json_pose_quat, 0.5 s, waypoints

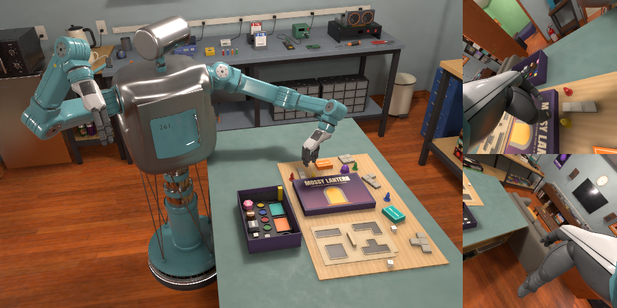R 489 -287 474, 0 0 -100, 100 0 0, 96, tips 15 -12 123, 21 106 124, 4 106 125. L 479 427 105, 1 -1 -100, -23 97 -1, 13, tips 15 -27 125, 15 -67 126, 7 -44 74. Base. Camera 1437 -329 958, -76 33 -56, 44 90 -6
{"right": {"position": [0.489, -0.287, 0.474], "rotation": [0.000, -0.707, -0.708, -0.001], "gripper": 0.096, "thumb": [0.015, -0.012, 0.123], "index": [0.021, 0.106, 0.124], "middle": [0.004, 0.106, 0.125]}, "left": {"position": [0.479, 0.427, 0.105], "rotation": [0.003, -0.115, 0.993, -0.004], "gripper": 0.013, "thumb": [0.015, -0.027, 0.125], "index": [0.015, -0.067, 0.126], "middle": [0.007, -0.044, 0.074]}, "base": [0.000, 0.000, 0.000]}

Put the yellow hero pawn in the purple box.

{"left": {"position": [0.476, 0.448, 0.085], "rotation": [-0.001, -0.087, 0.996, 0.002], "thumb": [0.015, -0.027, 0.124], "middle": [0.006, -0.044, 0.074]}}
